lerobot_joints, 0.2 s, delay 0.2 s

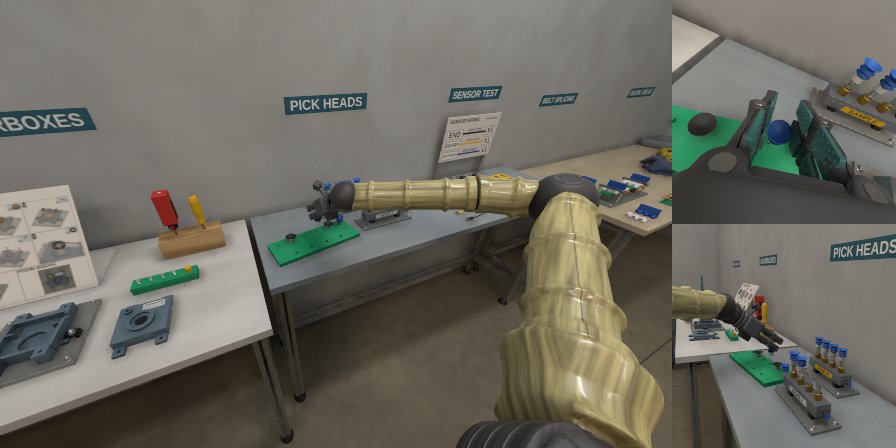R joints 111 66 64 113 -132 -47 -115, 849 -374 961, 80 3 -60, 4 -100 0, 28. Torso joints 556. Camera 128 -45 1424, 72 -41 -55, -50 -87 0
{"j1.pos": 111.2, "j2.pos": 66.4, "j3.pos": 63.8, "j4.pos": 112.9, "j5.pos": -132.2, "j6.pos": -46.8, "j7.pos": -115.0, "grip.pos": 25, "t1.pos": 555.6}

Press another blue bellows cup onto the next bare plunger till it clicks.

{"j1.pos": 116.7, "j2.pos": 71.7, "j3.pos": 64.7, "j4.pos": 111.2, "j5.pos": -123.1, "j6.pos": -48.5, "j7.pos": -125.5, "grip.pos": 0, "t1.pos": 556.2}
